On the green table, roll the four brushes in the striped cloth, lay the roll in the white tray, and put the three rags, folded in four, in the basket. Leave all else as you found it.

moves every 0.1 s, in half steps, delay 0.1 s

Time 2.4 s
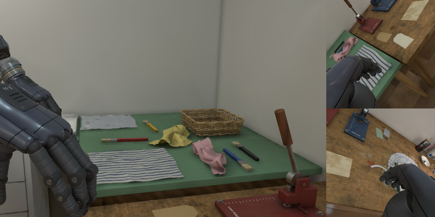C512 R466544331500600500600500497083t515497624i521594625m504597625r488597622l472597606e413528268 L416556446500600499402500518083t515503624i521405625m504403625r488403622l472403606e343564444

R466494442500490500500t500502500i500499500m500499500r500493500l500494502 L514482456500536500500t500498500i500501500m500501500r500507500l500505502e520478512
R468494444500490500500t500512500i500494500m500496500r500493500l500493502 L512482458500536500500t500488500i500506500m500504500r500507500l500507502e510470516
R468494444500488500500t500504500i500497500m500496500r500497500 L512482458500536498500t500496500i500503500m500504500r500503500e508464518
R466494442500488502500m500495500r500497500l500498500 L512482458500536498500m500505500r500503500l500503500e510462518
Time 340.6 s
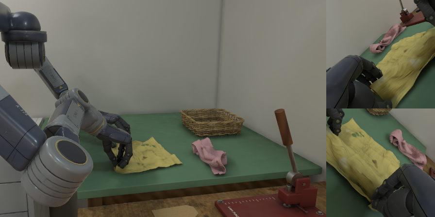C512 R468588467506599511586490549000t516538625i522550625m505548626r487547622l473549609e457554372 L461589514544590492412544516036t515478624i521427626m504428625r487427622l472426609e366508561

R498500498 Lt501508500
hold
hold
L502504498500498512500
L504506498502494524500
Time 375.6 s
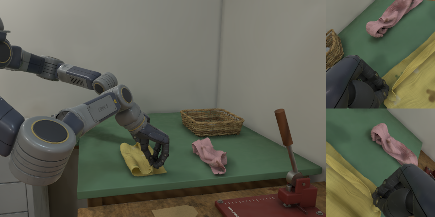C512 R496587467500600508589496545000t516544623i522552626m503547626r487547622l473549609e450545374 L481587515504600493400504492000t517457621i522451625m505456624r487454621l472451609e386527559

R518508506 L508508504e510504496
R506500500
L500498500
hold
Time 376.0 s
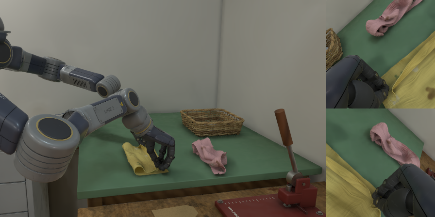C512 R499589468500600508589497545000t516543623i522552626m503547626r487547622l473549609e451545376 L483589515504600493400504492000t517457621i522451625m505456624r487454621l472451609e387528558

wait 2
Rt504533481i496476488 Lt502473485i496523488m500507495
Rt503523488i497484493m502495496r500504500l499504501 Lt501481491i498515493m500501498r500495501l499496500
Rt500503497i499500498m500509499r500510500l499509501 Lt499499500i499497500m499488501r500489501l499491500
Rt499488501i499512500m501515500r500515501l499514500 Lt498513503i501488500m499482502r500487500l500486500
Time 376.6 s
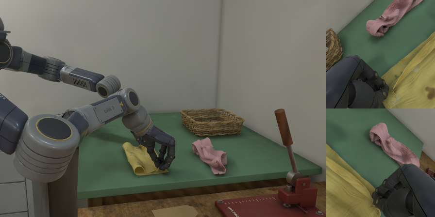C512 R499589468500600508589496545000t516544623i523552626m503549626r487549622l472551610e451545376 L483589515504600493400504492000t517456621i520449626m505455624r487451622l472449609e388528558

Rt499484502i497511499m501513500r500510500 Lt498516503i501487500m499484501r500486500
Rt501482503i498512499m501510500r500509500l501506499 Lt498516503i501488499m500486501l500493500
Rt500492501i499505500m500504500l501505500 Lt499506501i500495499m500494500l500495500
Rt500496500i500501500l501504500 Lm500497501
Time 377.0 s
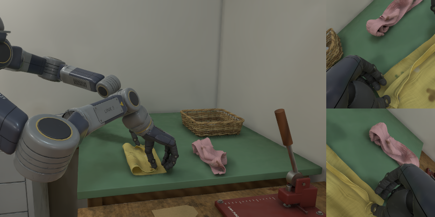C512 R499589468500600508589496545021t515529624i521565625m504564625r487562622l472563609e451545376 L483589516504600494400504492020t515471624i521435625m504436625r487436622l472436609e387528558

R500496500t500498500i500499500m500501500r500502500l500504500 L500496498m500499500r500499500l501497500
R504482496t500499500 L504482504i500500501
R508466490t500497500i500504500m500504500r500505500l500505500 L506464510t500504500i500496501m500496500r500495500l500495500
R504448484m500504500 L500446512
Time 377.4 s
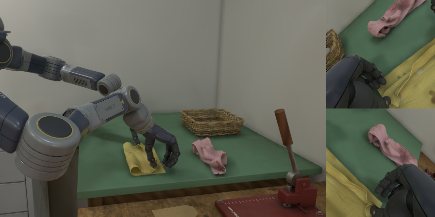C512 R500586467500600508589496545023t515527624i521565625m504565625r487565622l472568609e451544376 L484587517504600494400504492022t515471624i521435625m504434625r487434622l473433609e388527558

R494434480t500497500i500504500m500504500r500504500l500504500e510470484 L490434508e494460510
R480422470t500494500i500506500m500507500r500506500l500506500e510468474 L478424504t500507500i500493500m500494500r500494500l500494500e484452510
R470422464e506472468 L470424500e480456510
R476452474i500504500l500504500 L478450496
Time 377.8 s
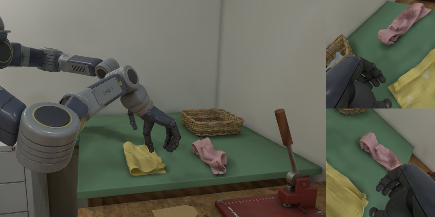C512 R497570461501600508589496545037t515521624i521573625m504573625r487573622l472575609e453537370 L480570519505600494400504492037t515479624i521427626m504427625r487426622l472425609e384517561

R490484490
hold
hold
hold
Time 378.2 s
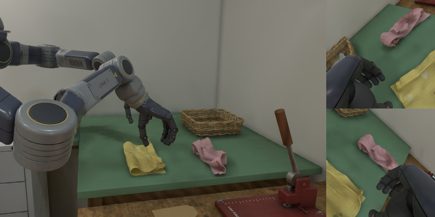C512 R496568460500600508589496545040t515519624i521574625m504575625r487574622l472577609e453537369 L479568518504600494400504492040t515481624i521425626m504426625r487425622l472424609e384516562

hold
R496496498
L498498498
hold
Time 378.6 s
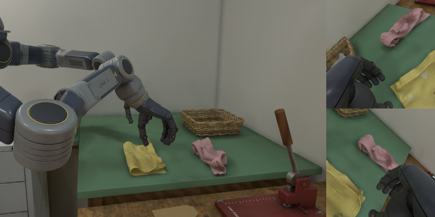C512 R496568460500600508589496545040t515519624i521574625m504575625r487574622l472577609e453536369 L479568518504600494400504492040t515481624i521425626m504426625r487425622l472424609e383516562

R498498498
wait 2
R490522520496500508500 L496498506500504500500t500507500i500493500m500492500r500493500l500492500
R482546542494500518500 L496500512500508500500t500510500i500490500m500490500r500490500l501492500
R478556554492500522500 L496502518500508500500
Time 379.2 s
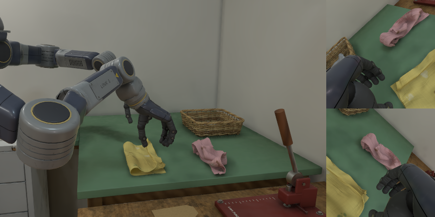C512 R494571463496600506589501545040t515519624i521574625m504575625r487574622l472577609e454537371 L479568519504600493400504494047t515484625i521422626m504422625r487422622l472419610e383516562

R480554552492500520500 L494502516500510500500l500496500
R484556542496500512500 L494500512502516500500
R490554528e496514530 L496500508504524500500
R500544510e496510512 L498502502502528498500
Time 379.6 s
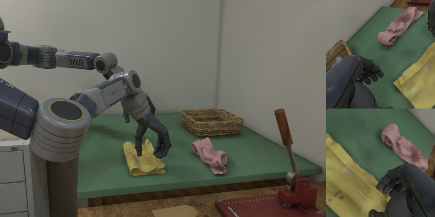C512 R490584474484599501588514545040t515519624i521574625m504575625r487574622l472577609e454539384 L478569523503600494400503505060t514491624i521416626m504416625r487415622l472413610e380516562

R508530496 L498502500502528498500
R516514476 L498502496502526500500
R522504460 L500502492502526500500e508506498
R526498454 L500500488502528500500e514508496
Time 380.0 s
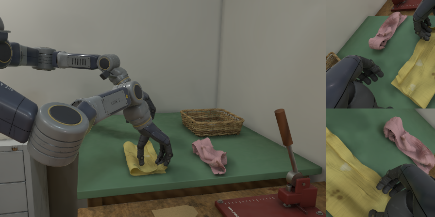C512 R493589472484599501588514545040t515519624i521574625m504575625r487574622l472577609e453541384 L478570523503600495403504525060t515491624i521416626m504416625r487415622l472413610e379518562

R526498454 L500500488502528500500e512512496
R526498454 L500500490500528500500e510514496
R524496454 L500500490502528500500
R522476450 L502502474502532498500
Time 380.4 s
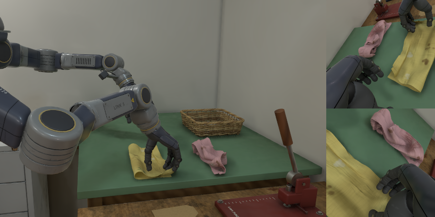C512 R500589461484599502588513545040t515519624i521574625m504575625r487574622l472577609e452541376 L479570521501600495412503547060t515491624i521416626m504416625r487415622l472413610e382521561

R516460448 L504506462504532498500
R508468466 L502504472502520498500
R502488488
R498498498
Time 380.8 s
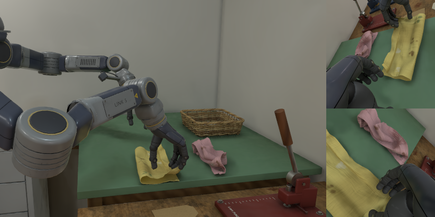C512 R502584454484599502588513545040t515519624i521574625m504575625r487574622l472577609e452540371 L480571515502600496420504560060t515491624i521416626m504416625r487415622l472413610e386523560

L498498500500500500500
hold
hold
R500500498
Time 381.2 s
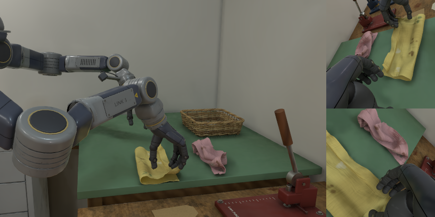C512 R502584454484599502588513545040t515519624i521574625m504575625r487574622l472577609e452540371 L480571516502600496420504560060t515491624i521416626m504416625r487415622l472413610e386523560

R500500498
hold
hold
R494486478502494494500 L500504480502514500500
R490470458504488488500e484500448 L504510462502528500500
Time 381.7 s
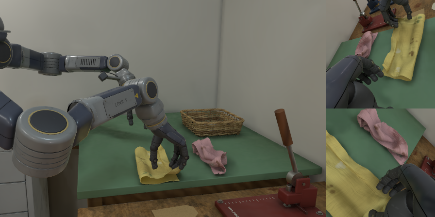C512 R503584454484599502588513545040t515519624i521574625m504575625r487574622l472577609e452540371 L480571516502600496420504560060t515491624i521416626m504416625r487415622l472413610e386523560

R490466448506484486500e480500438 L504512454502534500500
R490466448506484486500 L504512454502534498500
R488466450506484486500 L504512456502534498500e542508480
R488466454504486486500 L504514456502534500500e544502478
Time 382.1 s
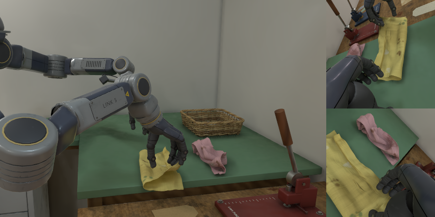C512 R501577444494600504584503554040t515519624i521574625m504575625r487574622l472577609e448541358 L481574507501600497436503577060t515491624i521416626m504416625r487415622l472413610e393526557

R486474460504488488500 L506520452502534500500
R482484466504492494500 L508526444502536500500
R482488470504494496500 L510526440500538500500
R482490474504494496500 L508524444500534500500
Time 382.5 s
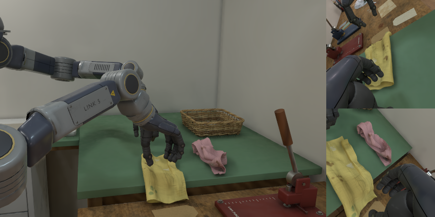C512 R499572436502600508579494561040t515519624i521574625m504575625r487574622l472577609e441542348 L483578497501600498459502591060t515491624i521416626m504416625r487415622l472413610e403528551

R488494484 L504514466500520500500
R494496494502498498500
hold
hold
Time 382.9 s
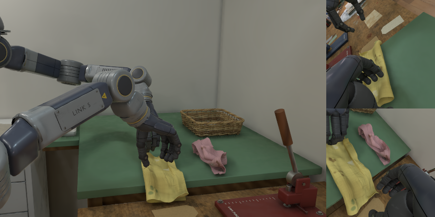C512 R497570432504599510577491564040t515519624i521574625m504575625r487574622l472577609e438544344 L484582489500600498475502597060t515491624i521416626m504416625r487415622l472413610e410530546

hold
hold
L498500500
hold
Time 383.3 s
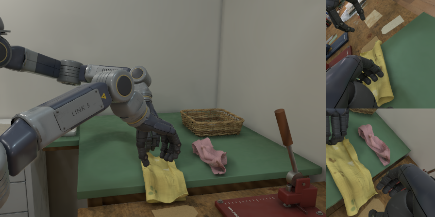C512 R497570432504599510577491564040t515519624i521574625m504575625r487574622l472577609e437544344 L484582489500600498474502597060t515491624i521416626m504416625r487415622l472413610e410530546

L498500502
hold
hold
hold
R494494474 L520500466500506498500e532492476
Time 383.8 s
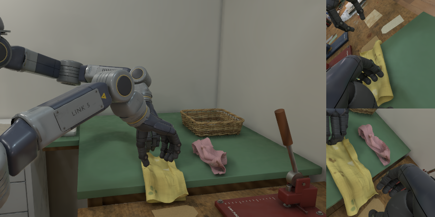C512 R497570432504599510577491564040t515519624i521574625m504575625r487574622l472577609e437544344 L484582489500600498474502597060t515491624i521416626m504416625r487415622l472413610e410530546

R490490448 L540500432500510498500e560490450
R490488436 L550500416500512500500e572492430
R490488438 L548500418500510500500e566494426
R492490456 L536506434500508500500e550496434
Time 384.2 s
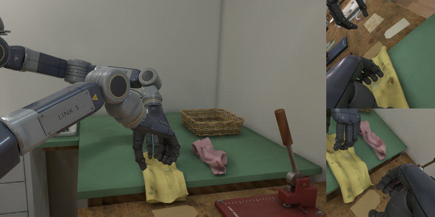C512 R495568420504599510577490563040t515519624i521574625m504575625r487574622l472577609e430544337 L495583473500600498482502598060t515491624i521416626m504416625r487415622l472413610e423528533

R494494476 L524514450500506498500
R496496484 L518518458500506498500
R498496486 L516520462500506498500
R498496490 L510522474
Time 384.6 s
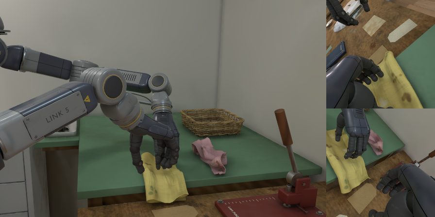C512 R495567415504599510577490564040t515519624i521574625m504575625r487574622l472577609e428544335 L500586463500600498487502599060t515491624i521416626m504416625r487415622l472413610e430529522

L504526490
L498524500500500500500
L496518502
L498508502
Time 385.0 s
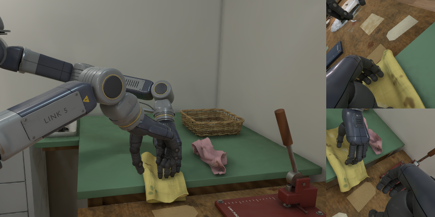C512 R495567415504599510577490564040t515519624i521574625m504575625r487574622l472577609e427544334 L500591462500600498488502599060t515491624i521416626m504416625r487415622l472413610e431531520

hold
hold
Lt501500500
hold
R498498504
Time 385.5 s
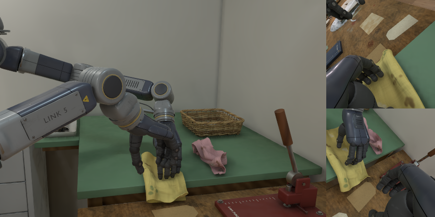C512 R495567415504599510577491564040t515519624i521574625m504575625r487574622l472577609e427544334 L501591462500600499487502599060t515491624i521416626m504416625r487415622l472413610e431531519

hold
Li499500499m500499500
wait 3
Lt500491500i501509500m500508500r500508500l500507500
Lt500488500i501513501m500512500r500512500l500511500
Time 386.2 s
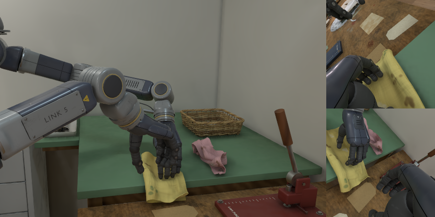C512 R495567415504599510577491564040t515519624i521574625m504575625r487574622l472577609e428544335 L501591462500600499488501599060t515491624i520416625m504416625r487416622l472414610e431531519

Lt500488500i500512500m500512500r500512500
Lt500489500i500512500m500512500r500513500l500509499
Lt500490500i500505500m500507500r500506500l500510500
Lt500490500i500504500m500505500r500506500l500504500
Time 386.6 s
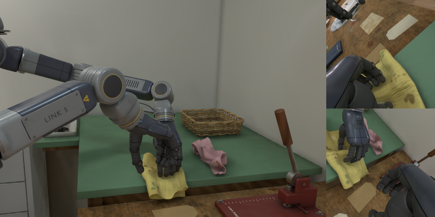C512 R495567415504599510577491564040t515519624i521574625m504575625r487574622l472577609e428544335 L501591462500600499487501599035t515481625i521431625m504430625r487431622l472427609e431531520

Lt501495499i500503499r500505500l500507500
Lt502480494i499513497m500507498r500507500l500506500
Lt504468487i499520494m500511496l500507500
Lt504467486i499519494m500511496
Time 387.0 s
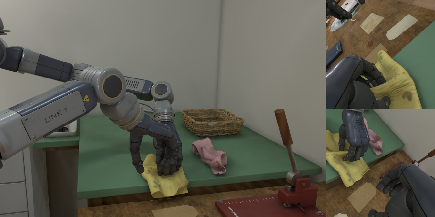C512 R495567415504599510577491564040t515519624i521574625m504575625r487574622l472577609e428544335 L501592462500600498488502599013t515466622i521440624m504436624r487438622l472436609e431531520

R498498502 Lt503479491i500513496m500509498r500504500l500504500
Lt503480491i500514495l500504500
Lt503479490i499516494m501508498r500504500l500504500
Lt503477489i498518493m501509498r500505500l501505500
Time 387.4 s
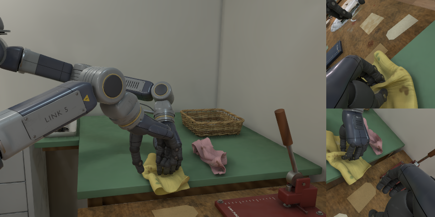C512 R495567415504599510577491564040t515519624i521574625m504575625r487574622l472577609e428544335 L501592462500600498487502599000t517457620i521443624m504443623r487443622l472441610e431532520

Lt503476488i499519492m501509497
Li500520492m500509497r500504500l500504500
Lt503475487i499521492m500509497r500503499l500503500
Lt501475487m500509497r500503500l500503500
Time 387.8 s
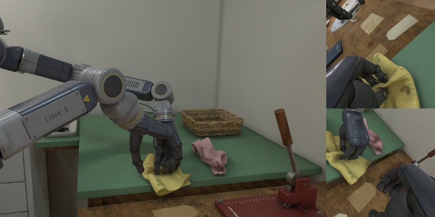C512 R495567415504599510577491564040t515519624i521574625m504575625r487574622l472577609e428544335 L501592462500600498487502599000t519456620i529446624m504446623r487448622l472446610e431532520

Lt502474486i490517493m501509496r500503500l500503500
Lt502473486i490517493m501510496r500503500l500503500
Li490518492
Lt502472485m500510496r500502500l500502500
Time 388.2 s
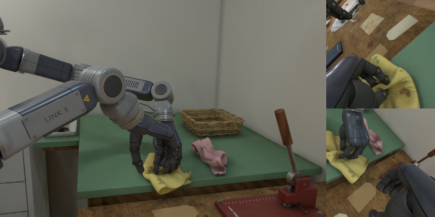C512 R495567415504599510577491564040t515519624i521574625m504575625r487574622l472577609e428544335 L501591462500600498487502599000t518457621i529447625m505447624r487451622l472449610e431532520

L498500504t502471484i491520491m500511495
L498488504i493522490
L498470506i495523489
L496446510t505471484i496525489m502511495e502472516
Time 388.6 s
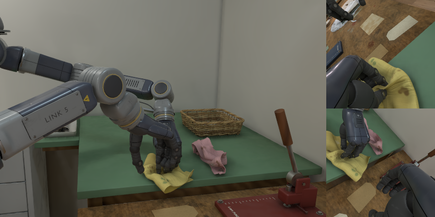C512 R495567415504599510577491564040t515519624i521574625m504575625r487574622l472577609e428544335 L501589463500600498488502599000t515456621i522445626m502448625r487453622l472451610e430530521

L492434514e500464522
L490434516500496500500i497525488e496470524
L490440516500494500500t505469483i496525488m502512495e496474522
L492442516500494500500e494474520
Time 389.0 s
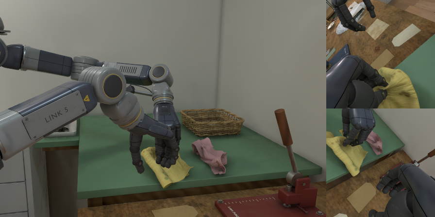C512 R495567415504599510577491564040t515519624i521574625m504575625r487574622l472577609e428544335 L499575466501600498485502599000t515457622i522446627m502449625r487453622l472451610e429524527

L492442518500494500500i497526488e494472520
R498500500 L490442522500492500500t505468482m504512494e490472524
L488442526500490500500e484474528
L488440528500488500500i497527487e488474524
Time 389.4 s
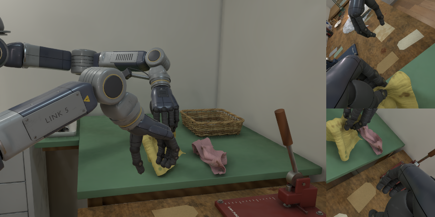C512 R495567415504599510577491564040t515519624i521574625m504575625r487574622l472577609e428545335 L498564470501600498480502598000t515456622i522445627m505448626r487453622l472451610e428519531

L490450524500490500500t504468482m498514493e488476520
L492472514
Lm497514492
hold
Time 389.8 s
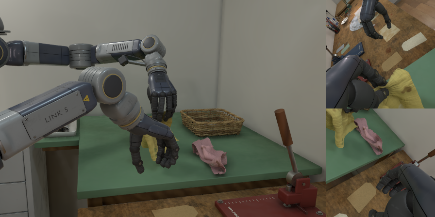C512 R495567415504599510577491564040t515519624i521574625m504575625r487574622l472577609e428544335 L496556474501600498475502597000t518457623i523444627m508448627r487453622l472451610e425514536

hold
hold
hold
hold
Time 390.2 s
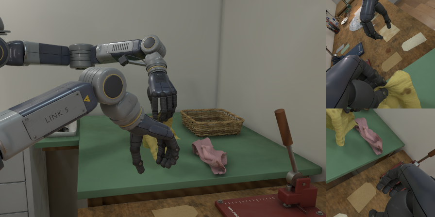C512 R495567415504599510577491564040t515519624i521574625m504575625r487574622l472577609e428544335 L496556474501600498475502597000t517456622i522444627m502450626r487453622l472451610e425514536

hold
hold
hold
hold
